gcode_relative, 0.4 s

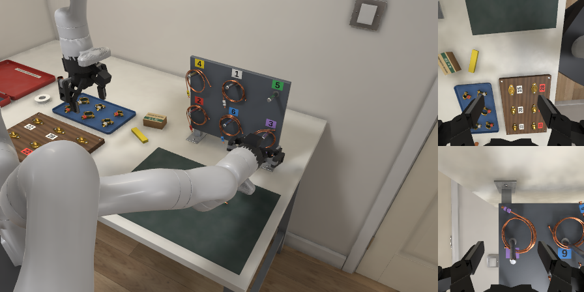R 677 266 119, 80 54 -28, -56 83 0, 85. L 285 561 187, 0 0 -100, -87 -50 1, 85. Camera 205 -308 687, 39 68 -62, 88 -47 5

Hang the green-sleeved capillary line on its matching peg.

T1 G91 G1 X-38.4 Y-18.5 Z3.1 A-5.0 B9.9 C-2.8 S85.4
